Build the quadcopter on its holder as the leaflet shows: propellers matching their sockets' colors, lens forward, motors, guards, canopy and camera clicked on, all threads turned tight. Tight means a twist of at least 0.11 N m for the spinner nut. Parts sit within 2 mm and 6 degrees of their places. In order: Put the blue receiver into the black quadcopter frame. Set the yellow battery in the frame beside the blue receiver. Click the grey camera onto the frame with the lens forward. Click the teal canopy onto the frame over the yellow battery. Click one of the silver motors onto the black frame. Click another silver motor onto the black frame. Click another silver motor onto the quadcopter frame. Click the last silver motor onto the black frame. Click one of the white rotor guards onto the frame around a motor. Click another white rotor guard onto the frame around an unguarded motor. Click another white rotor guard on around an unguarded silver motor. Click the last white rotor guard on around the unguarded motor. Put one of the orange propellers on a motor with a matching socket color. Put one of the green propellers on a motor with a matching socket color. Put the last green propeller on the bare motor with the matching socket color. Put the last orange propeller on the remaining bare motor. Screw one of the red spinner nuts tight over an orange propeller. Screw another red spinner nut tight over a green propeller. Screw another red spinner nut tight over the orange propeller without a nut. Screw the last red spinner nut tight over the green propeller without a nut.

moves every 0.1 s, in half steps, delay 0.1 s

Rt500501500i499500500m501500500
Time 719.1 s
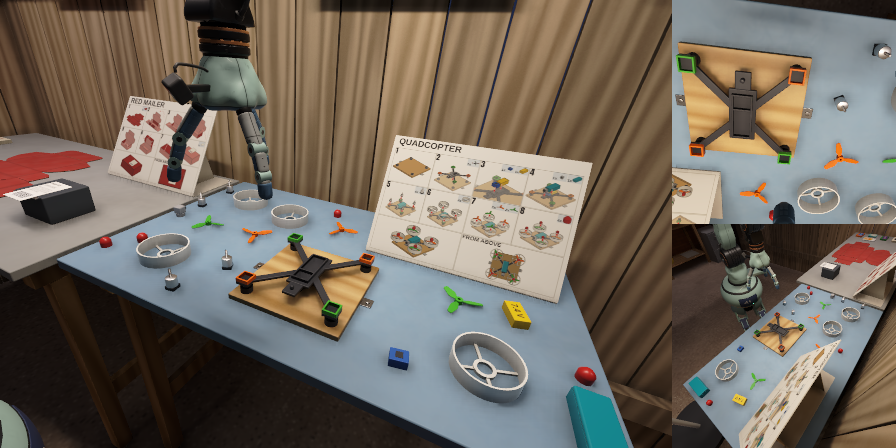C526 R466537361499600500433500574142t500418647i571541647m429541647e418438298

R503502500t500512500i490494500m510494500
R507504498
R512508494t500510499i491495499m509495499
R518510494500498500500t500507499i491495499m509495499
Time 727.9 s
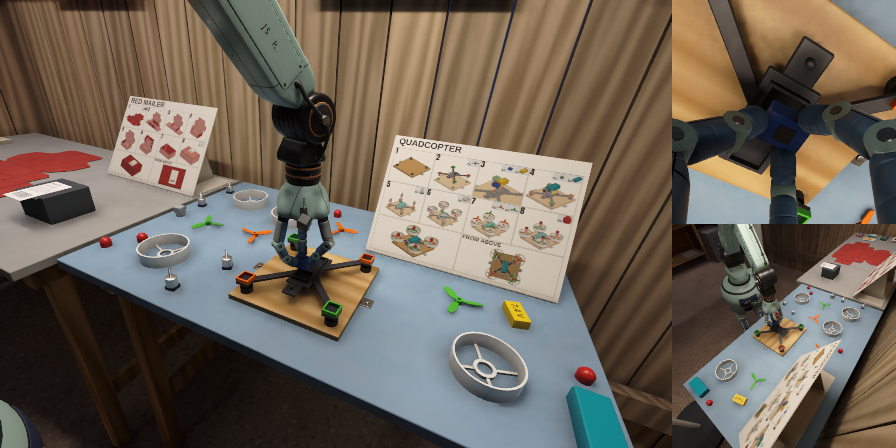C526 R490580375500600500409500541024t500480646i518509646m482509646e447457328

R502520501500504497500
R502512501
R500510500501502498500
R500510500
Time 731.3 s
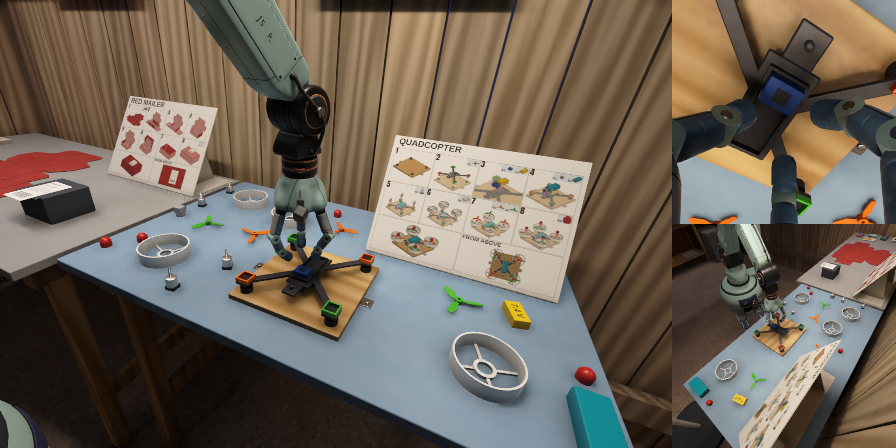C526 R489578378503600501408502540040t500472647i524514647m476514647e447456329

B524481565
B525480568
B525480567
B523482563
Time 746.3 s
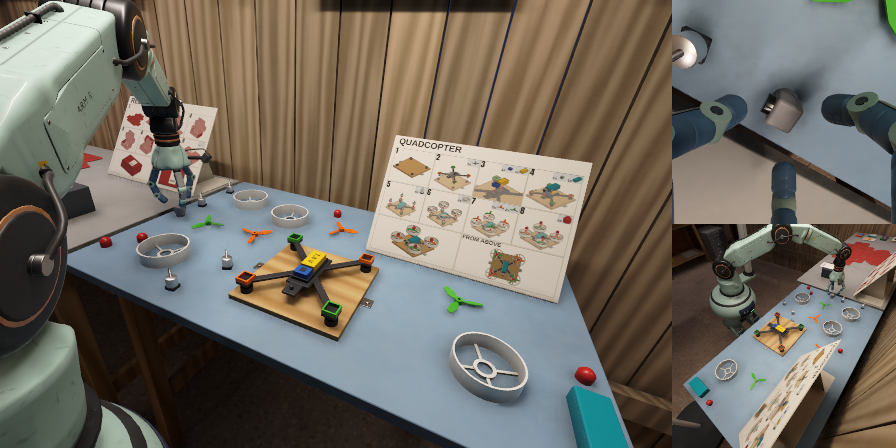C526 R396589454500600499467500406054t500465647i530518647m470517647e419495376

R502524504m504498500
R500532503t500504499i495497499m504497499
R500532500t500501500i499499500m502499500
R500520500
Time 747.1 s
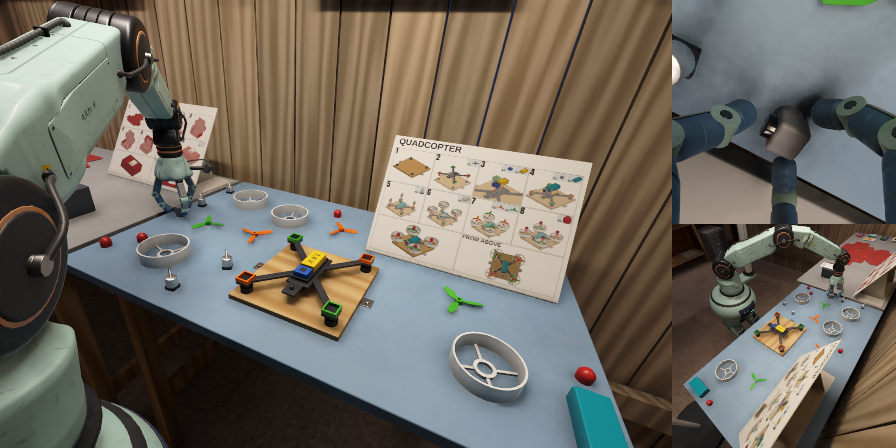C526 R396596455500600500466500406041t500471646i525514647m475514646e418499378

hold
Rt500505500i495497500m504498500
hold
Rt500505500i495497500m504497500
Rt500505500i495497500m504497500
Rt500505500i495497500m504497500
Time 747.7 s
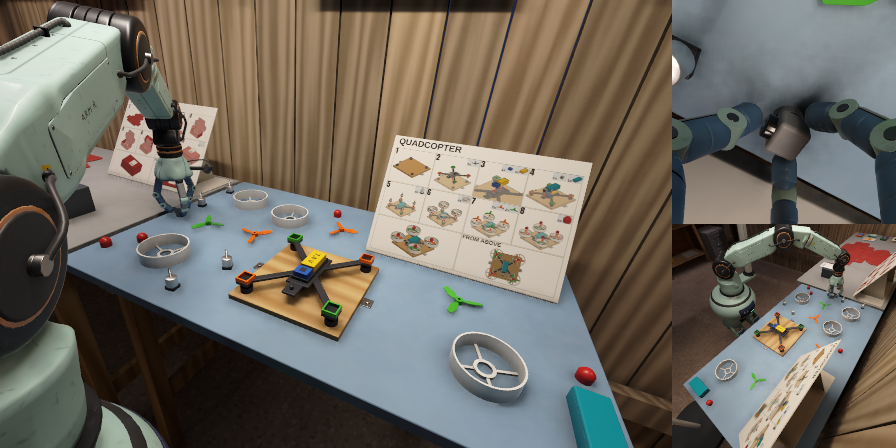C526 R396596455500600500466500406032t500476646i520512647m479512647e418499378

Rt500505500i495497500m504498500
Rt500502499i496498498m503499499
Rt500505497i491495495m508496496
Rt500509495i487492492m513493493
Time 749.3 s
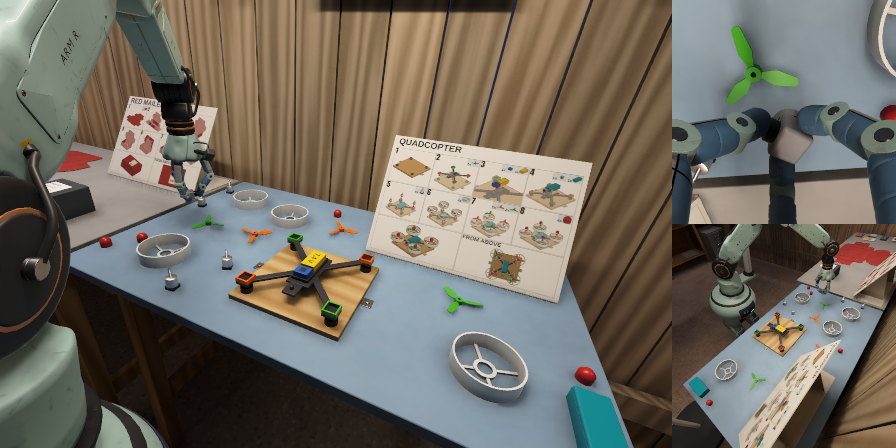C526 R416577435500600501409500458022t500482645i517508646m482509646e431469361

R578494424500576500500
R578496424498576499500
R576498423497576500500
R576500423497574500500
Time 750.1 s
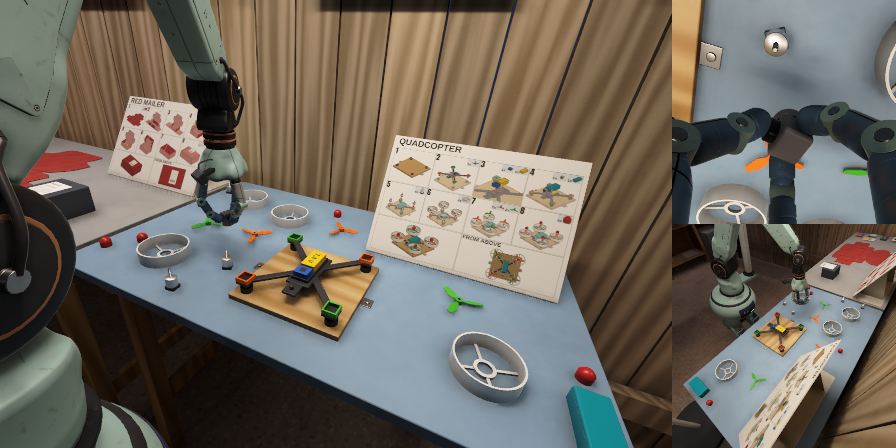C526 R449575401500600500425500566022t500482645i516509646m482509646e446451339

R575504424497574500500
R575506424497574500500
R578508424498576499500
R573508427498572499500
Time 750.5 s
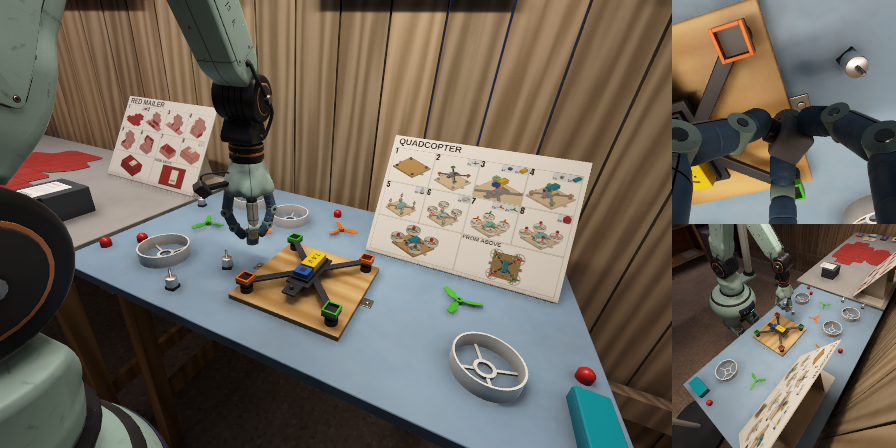C526 R466576384499600500474500597022t500483645i516509646m482510646e450446330

R569510432498568499500
R556512445498558499500
R544514458498544499500
R531514471498530499500m516496493
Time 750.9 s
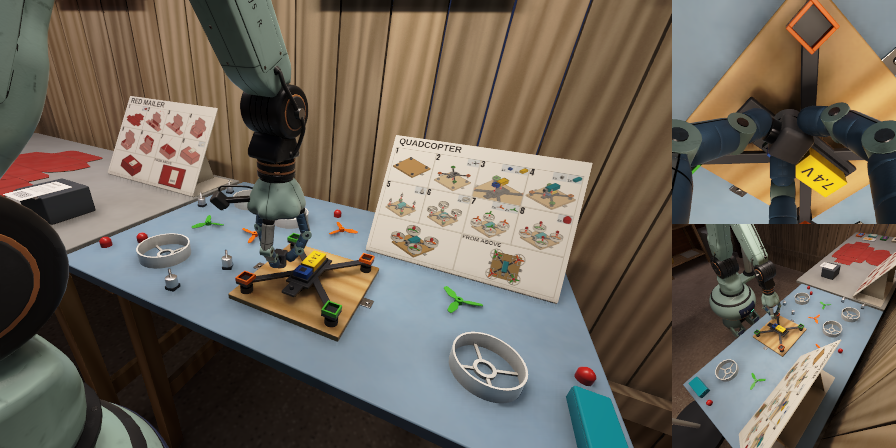C526 R481578369500600500525500597022t500483645i516509646m482510646e454445325

R518512484501520498500
R509510492501512498500
R502508497498506499500
R501504498
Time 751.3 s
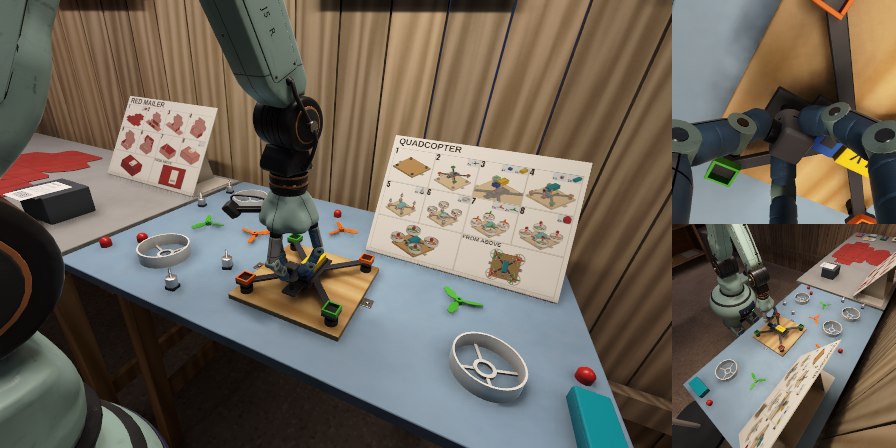C526 R485581365500600501542499591022t500483645i516509646m482510646e456446325

Rt500505498
hold
hold
R498506499502500497500i485496493m516496493
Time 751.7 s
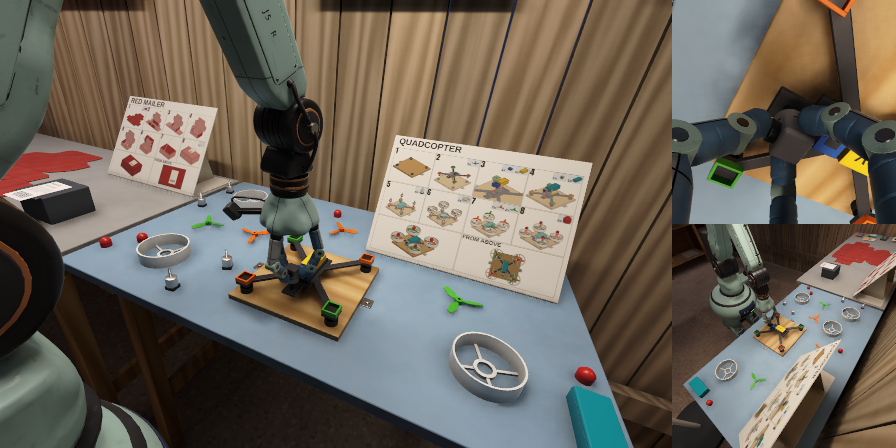C526 R485582365500600500543500590022t500483645i516509646m482510646e457446326

R497512498504500495500
R497510498505500497500
R498506499505500497500
R500506500
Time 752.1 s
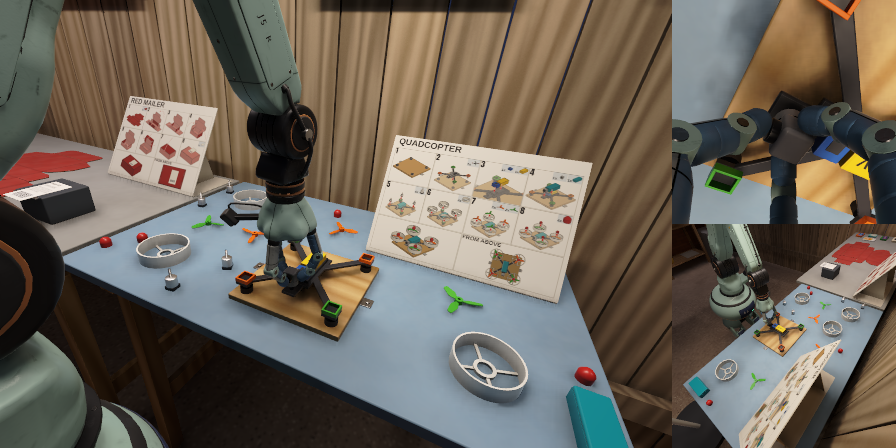C526 R485583364503600503543496590022t500483645i517509646m482510646e457446326

R500508500
R500510500i484496493
R500508500
R500504500t500504498
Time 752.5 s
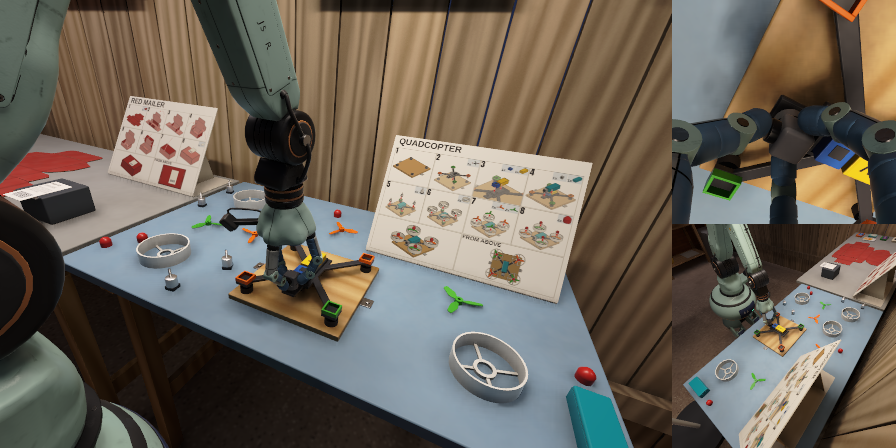C526 R485585364504600503543496590022t500483645i517509646m482510646e457447327

R500502500
hold
hold
R500504500t500507497i481495490m520494490
R500510500t500511495i476492487m525491486
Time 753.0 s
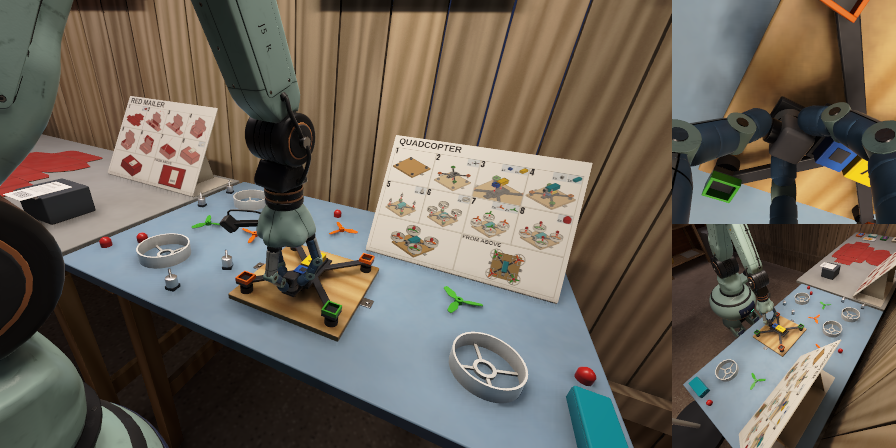C526 R485586364504600503543495590022t500483645i516509646m482510646e457447328

R500512500t500512494i475491485m526491485
R500514500i475492486
R500516500t500511495i476492487m524492487
R500518500
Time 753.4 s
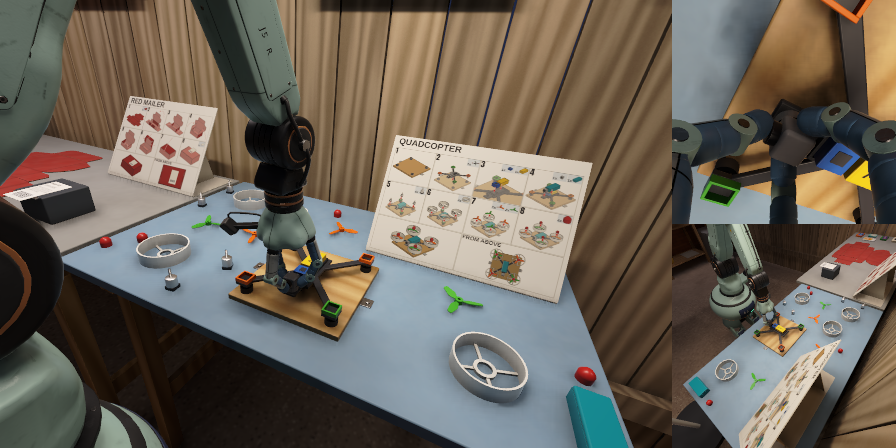C526 R485587364504600504543495590021t500484644i516509645m482510645e458447329

Rt500513493i479488487m521488488
hold
R500514500
R500510500
R500506500
R500500500
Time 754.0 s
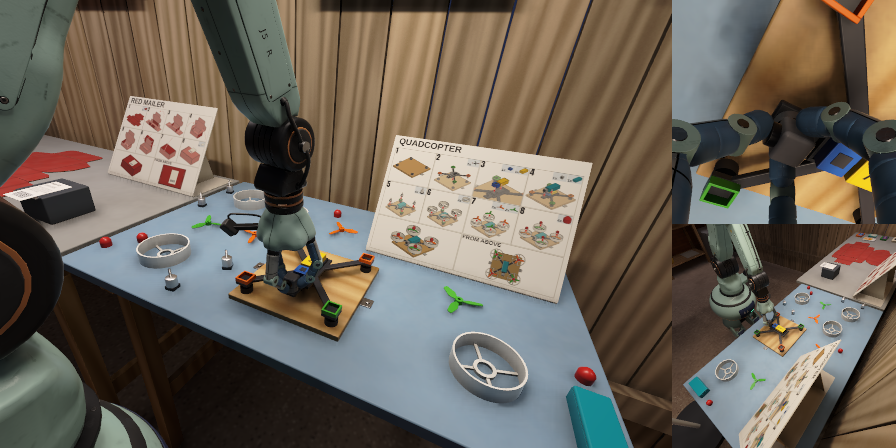C526 R485587364504600504543495590020t500484644i516508645m482509645e458447329

R500494500
R500492500
R500492500
hold
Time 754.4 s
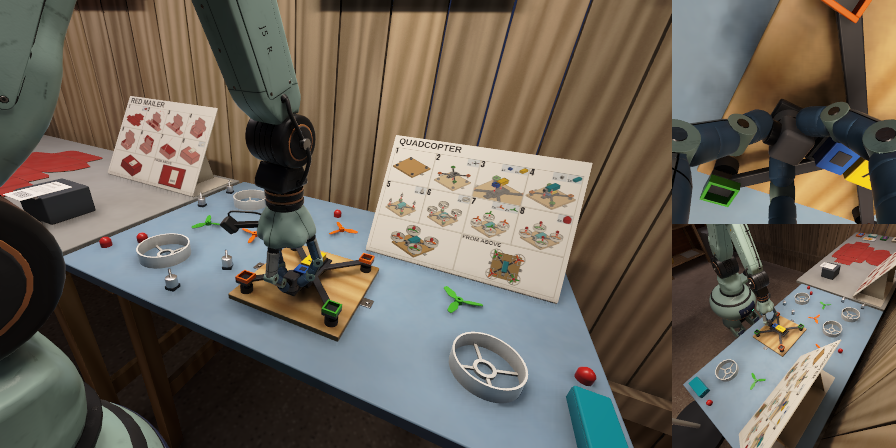C526 R485586364504600503543495590021t500484644i516508645m482509645e458447328

hold
hold
R498502499t500507497i489494495m511494495
R498506499t500499500i499500500m501500500
Rt500498500i502501500m498501500
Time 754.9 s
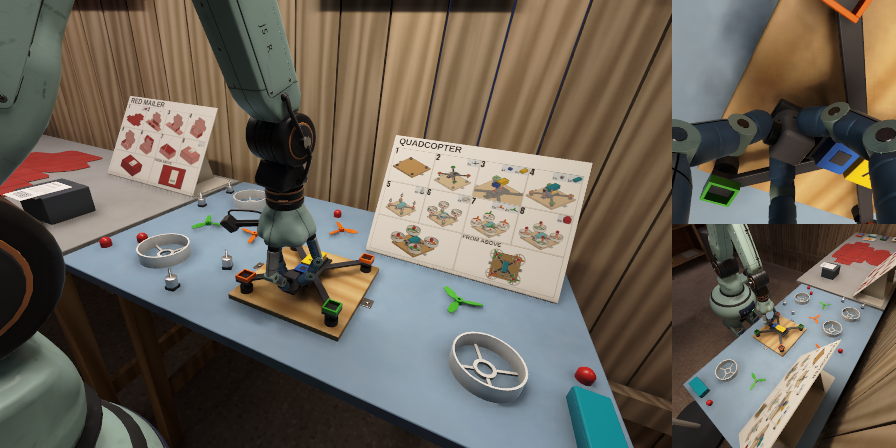C526 R485586364504600503543495590021t500483644i516509645m482509645e458447328

R500498500t500496500i503502500m497502500
R500484500t500489501i510506500m491506500
R501470498500502500500t500477501i520512500m481512500
R509454495500506500500t500480502i517511501m484510501
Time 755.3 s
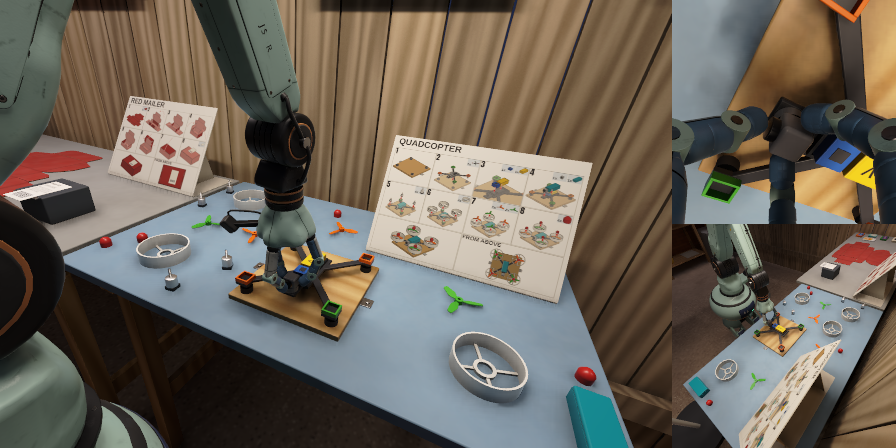C526 R485585364504600503543495590032t500477645i521511646m477512646e457446327

R521444489499510502500t500487501
R544448476499520502500
R566462465499530502500t500498500i502501500m499501500
R584476459499534502500
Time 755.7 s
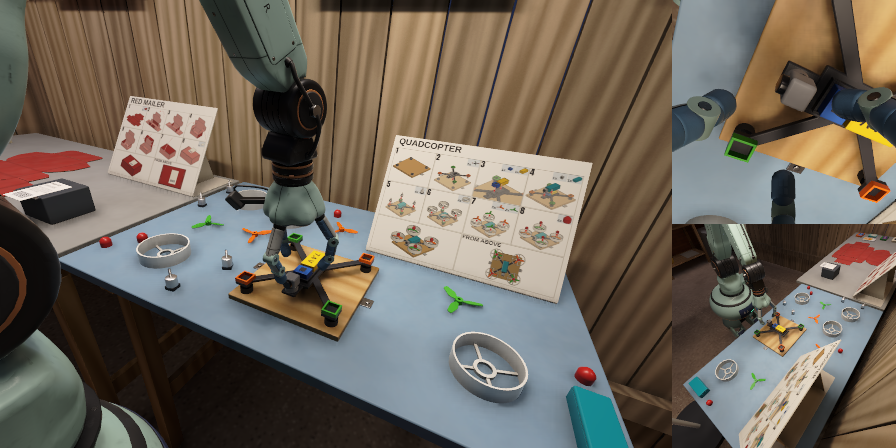C526 R490574361503600503550496586070t500457647i537521647m462521647e453443319

R589486456500536500500
R591494452500536500500
R591500452499536502500
R593504454499536502500
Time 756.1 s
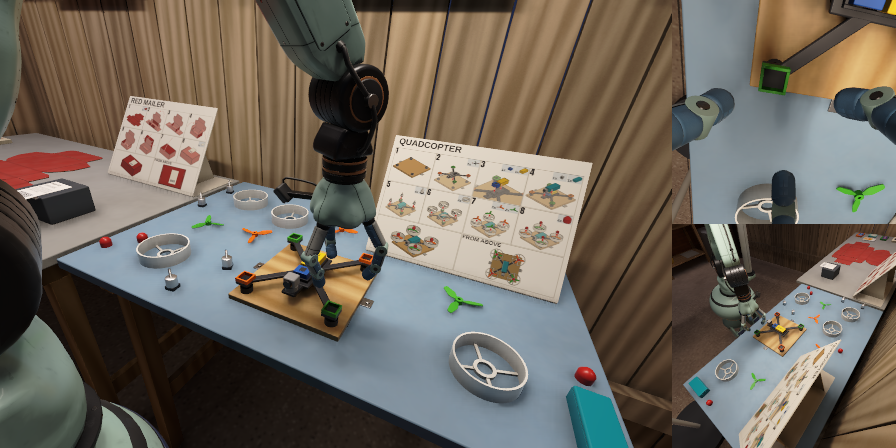C526 R509570352503600503571496570072t500456647i538522647m462522647e458443317

R593506454500536500500
R590508454498536499500
R590510454498536499500
R591512452498536499500
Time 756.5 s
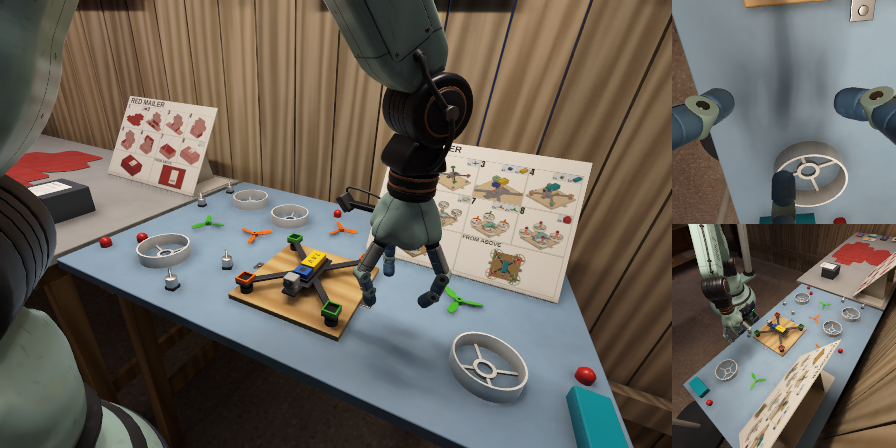C526 R529571342501600502588498548072t500456647i538522647m462522647e470447318

R592514455500536500500
R592514455500538500500
R591514452498536499500
R591516452498536499500
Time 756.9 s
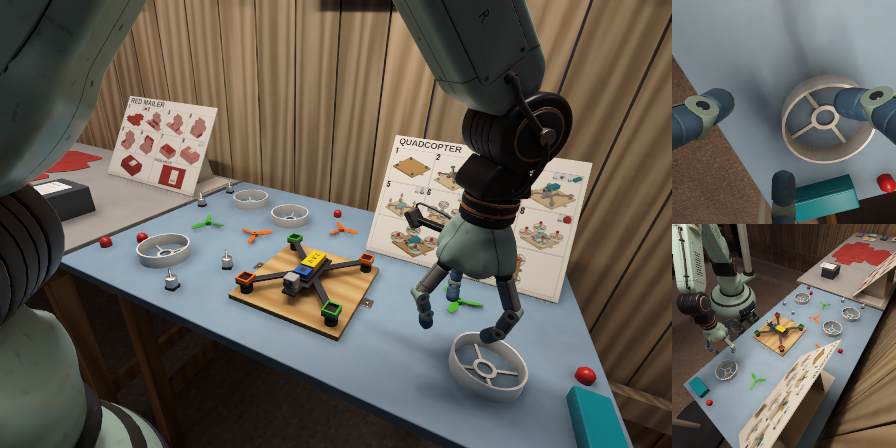C526 R549574331501600502598499522072t500456647i538522647m462522647e484454317

R590518454500536500500
R589520456500536500500
R589520456498536499500
R586522456498536499500
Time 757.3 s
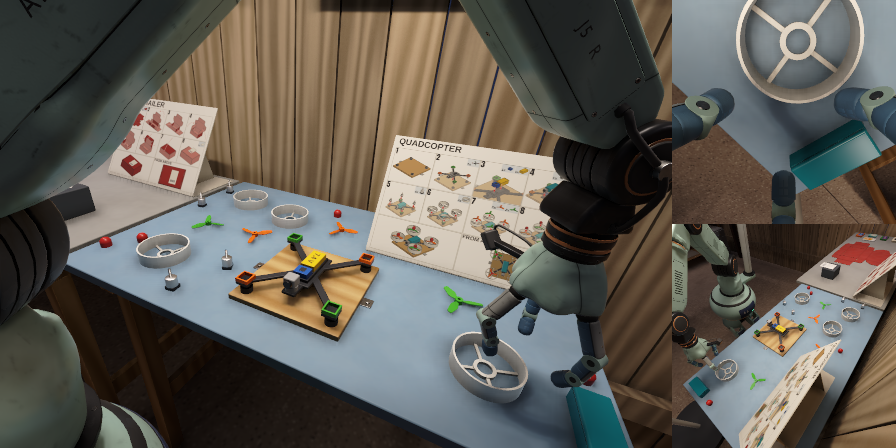C526 R569578321500600501600500494072t500456647i538522647m462522647e498464314

R582526458498534499500
R573530463498530499500
R558530472500524500500
R539528483500518500500
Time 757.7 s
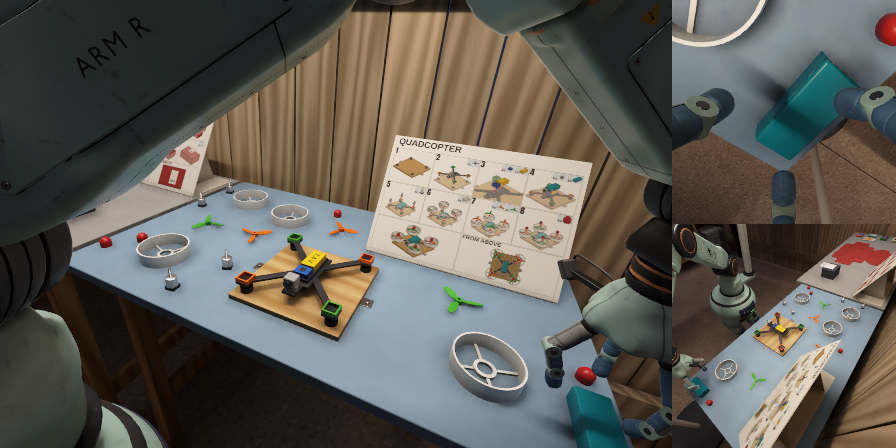C526 R587584312500600500595500469072t500456647i538522647m462522647e511477309

R524524489500514497500
R512518494500508497500
R504510498500504500500
hold
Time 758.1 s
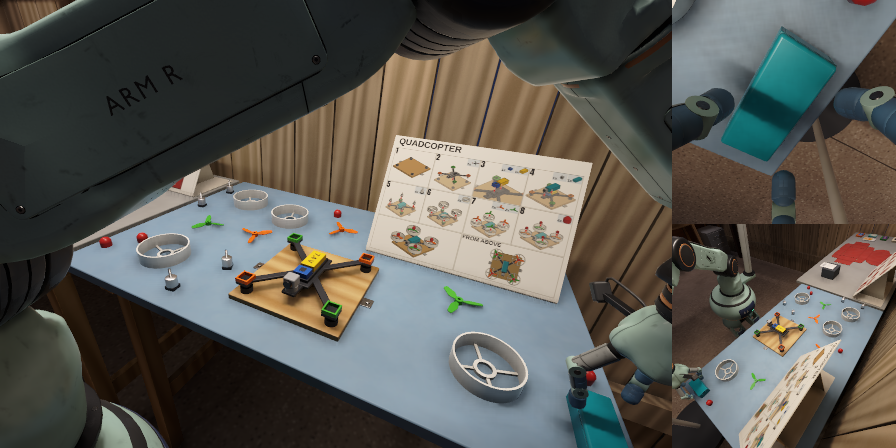C526 R593589309500600500591500459072t500456647i538522647m462522647e516484307

hold
hold
R499512502500502497500
R499524504
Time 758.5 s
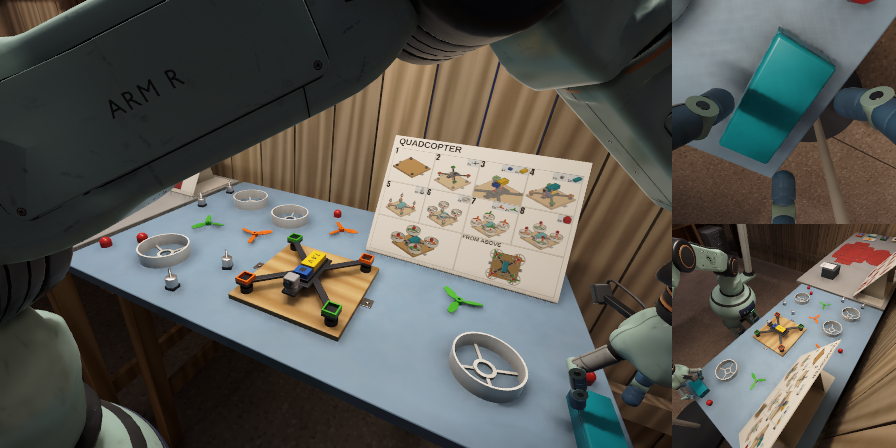C526 R593589309500600500591500458072t500456647i538522647m462522647e517484307

R500528503500502500500
R500526500
R500516500
R500508503
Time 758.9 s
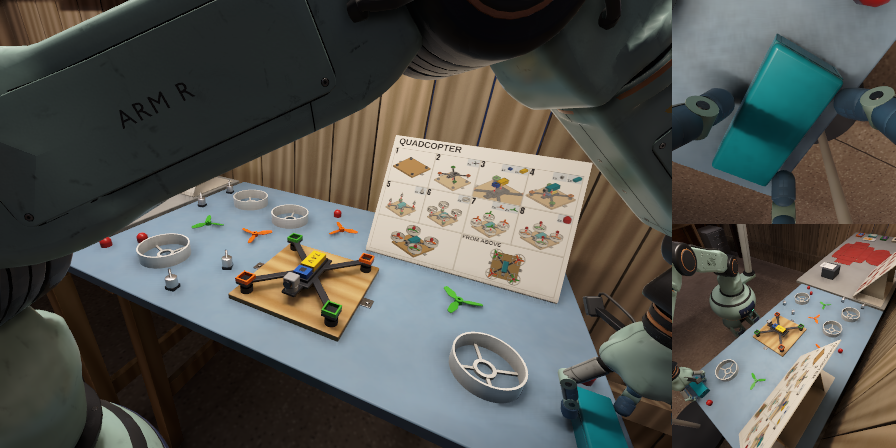C526 R593595309500600500590500456072t500456647i538522647m462522647e518487308

hold
R500500500
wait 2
Rt500505500i496498500m505498500
hold
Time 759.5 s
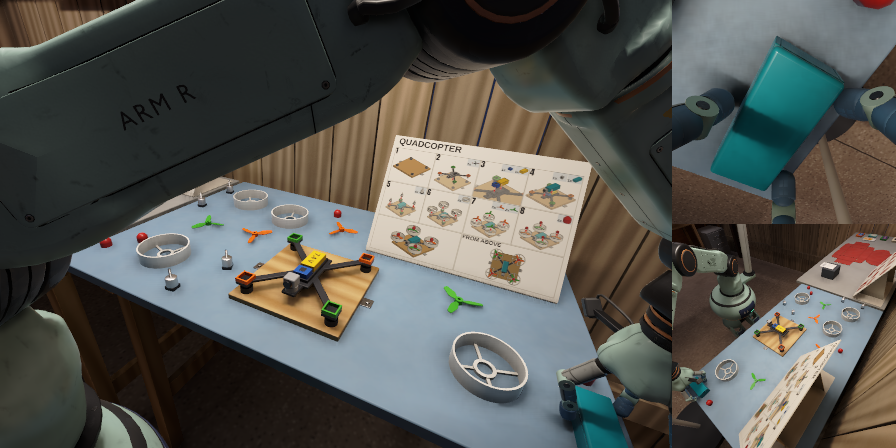C526 R593596309500600500590500456072t500456647i538522647m462522647e518487308

Rt500505500i496498500m505498500
Rt500505500i496497500m505497500
Rt500501500i496497500
Ri500499500m505497500
Ri501500500m505496500
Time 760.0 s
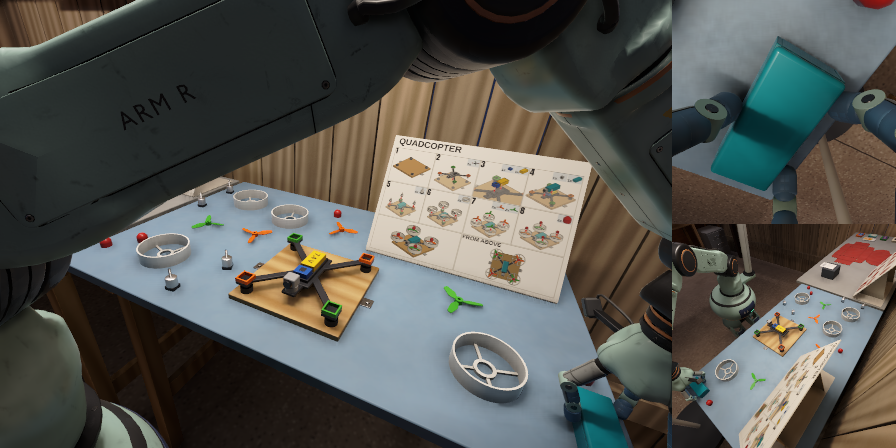C526 R593596309500600500590500456061t500462647i533519647m467520647e518487308

Rm505496500
Rt500501500m505496500
Rm506496499
Rm506495499
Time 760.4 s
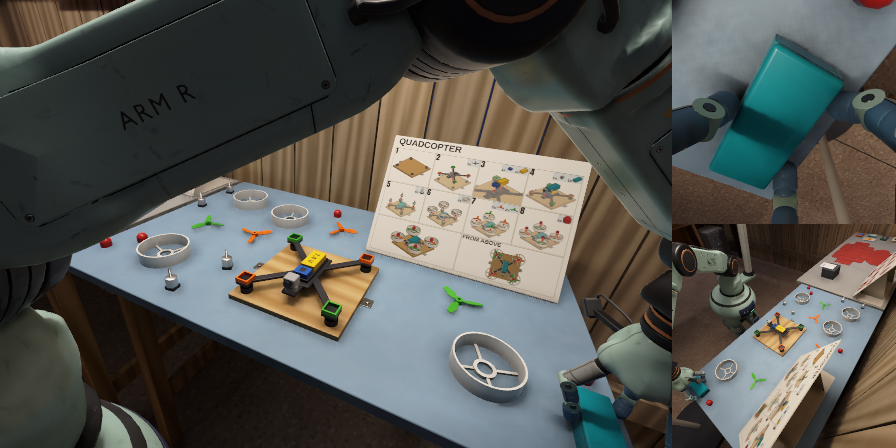C526 R593596309500600500590500456059t500460647i534519647m471518648e518487308

Rt500506499i494497499m506495498
Rt500510497i489494497m509493496
Rt500514496i485492495m513491494
R500498500i490493497m512490495
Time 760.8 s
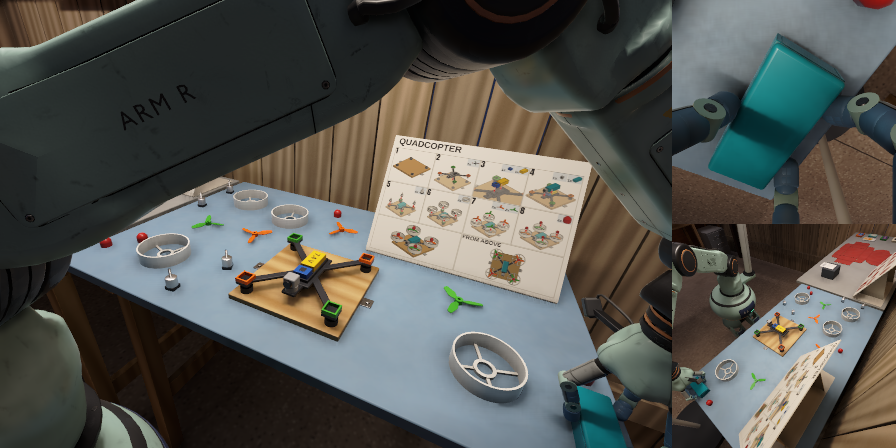C526 R593596309500600500590500456052t500461647i528518646m475517647e518487308

R500486500i496494498m510488495
R499470502t500512497i500494499m506488496
R488452508i500493499m502488497
R474440517
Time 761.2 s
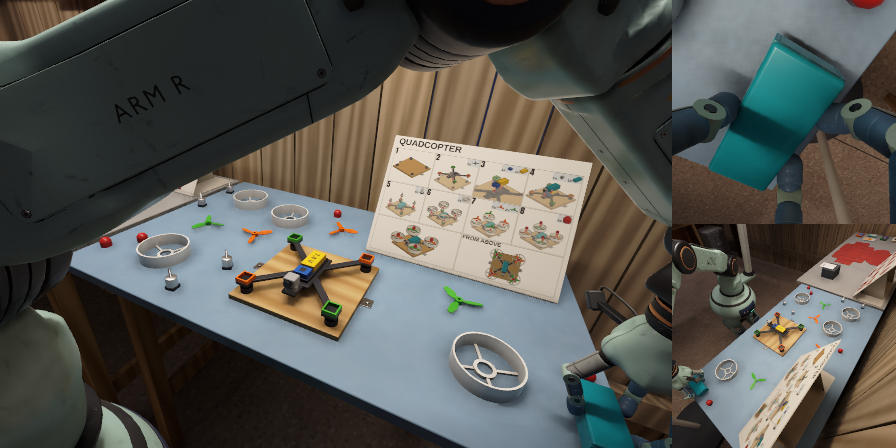C526 R592591309500600500590500456046t500461646i524517644m481516645e517485308

R454440532i500493500m501488498
R436446546
R424456554i501493500m500488498
R419466561
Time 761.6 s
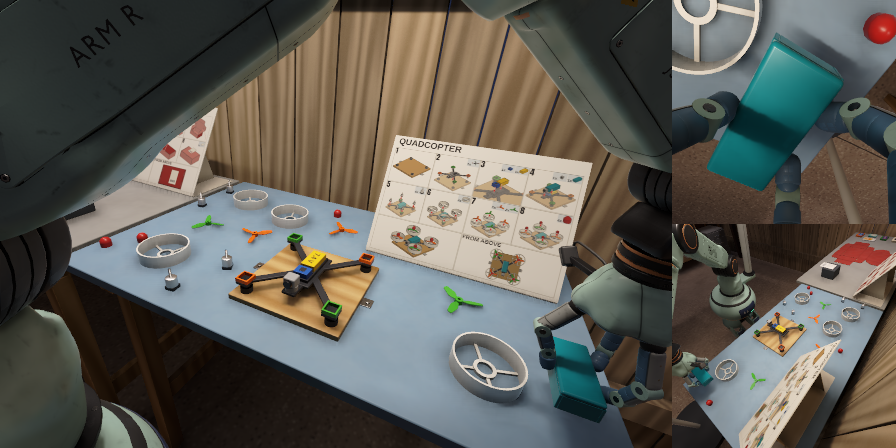C526 R581579318501600500590499456047t500460647i524516645m480515645e508473311

R416476561i494495497m508492496
R416482561
R415488563
R415490563
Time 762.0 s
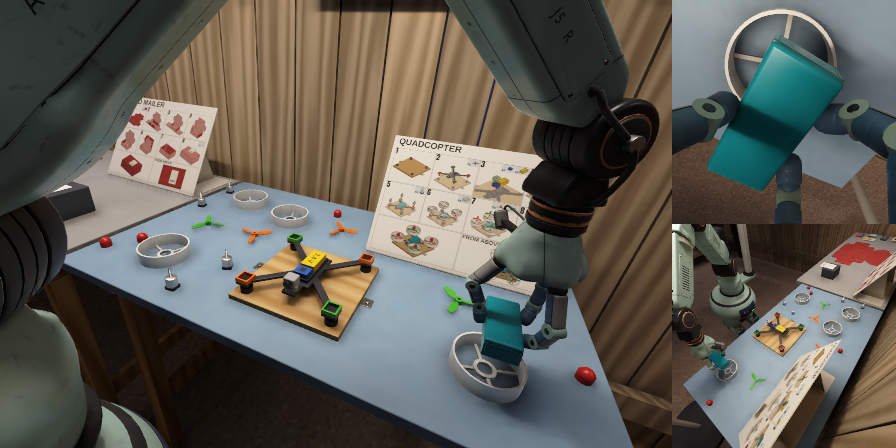C526 R563574331501600500590499456046t500460647i523516644m480516645e494461317

R415494563
R415496563
R415498563
R415498563
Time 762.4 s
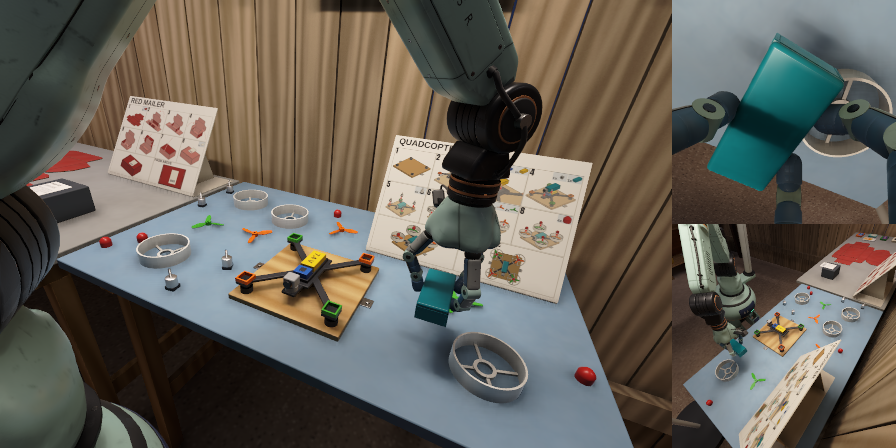C526 R544572345501600499590499456046t500460647i523516644m480516645e482454322

R415500563
R416500561
R416502561
R413504564502500501500
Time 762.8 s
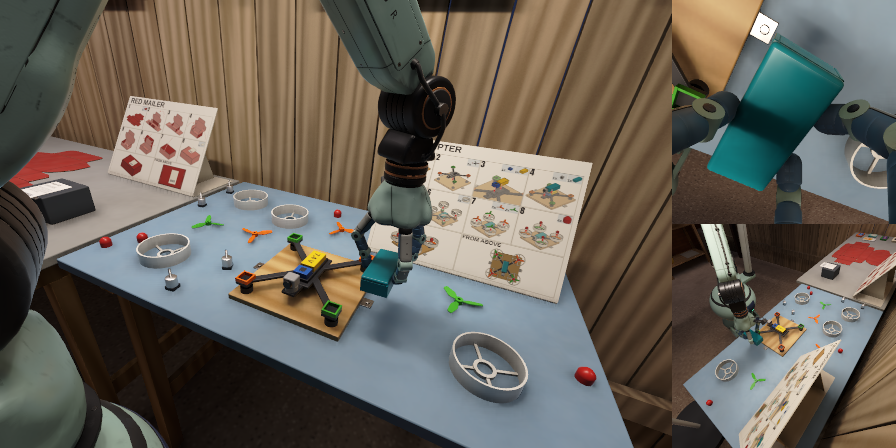C526 R525572359501600499590499456046t500460647i523516644m480516645e472450325

R415506563
R417508559
R425512556
R433516549
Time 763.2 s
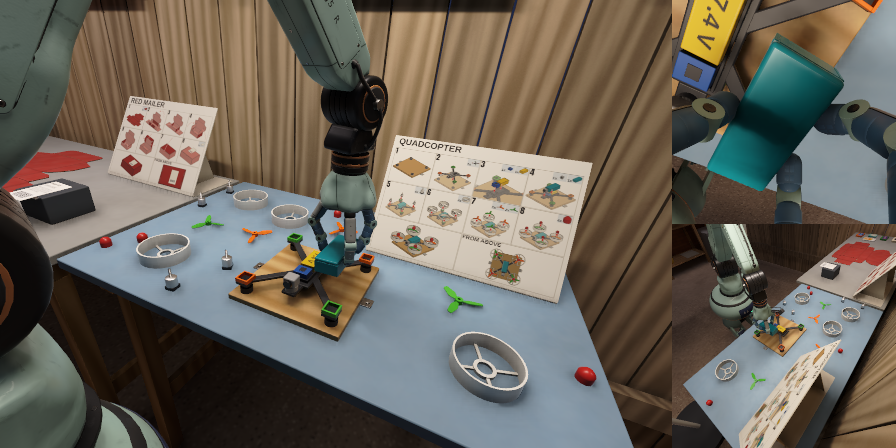C526 R507574372501600499590499456046t500460647i523516644m480516645e464449328

R449518539
R466520527
R480518515
R489514507
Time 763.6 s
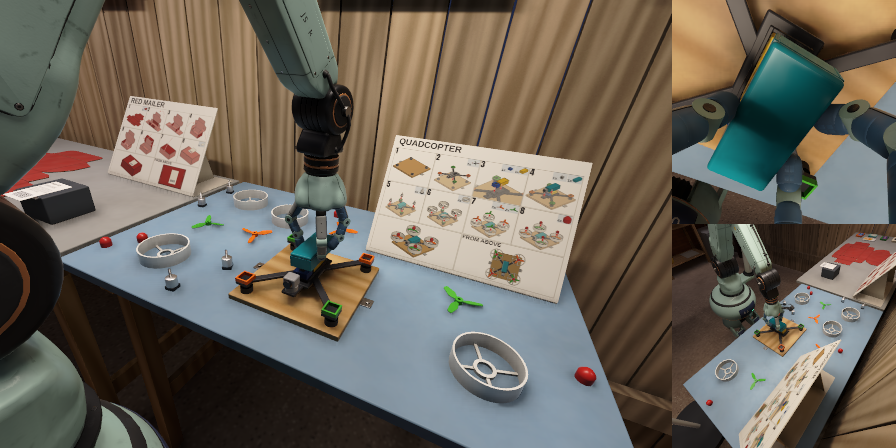C526 R497578380501600499590499456046t500460647i523516644m480516645e462450332

R496508502502500501500
R500504500
R502502501
hold
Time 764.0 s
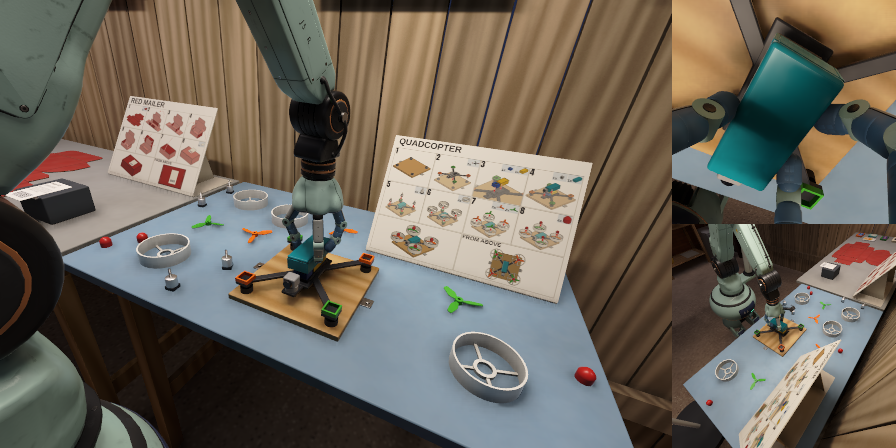C526 R496580380500600500590500456046t500460647i523516644m480516645e462451334

R500500500
hold
R500502500
R500512500500498503500
R501520498502496504500
R501520498502498504500
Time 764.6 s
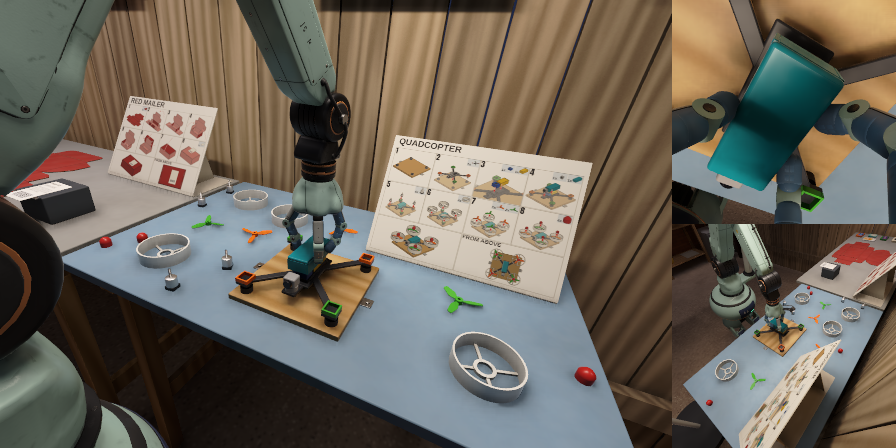C526 R496581380500600500590500457046t500460647i523516644m480516645e463452334

R500514500502498504500
R500510500
R500508500
R500508500
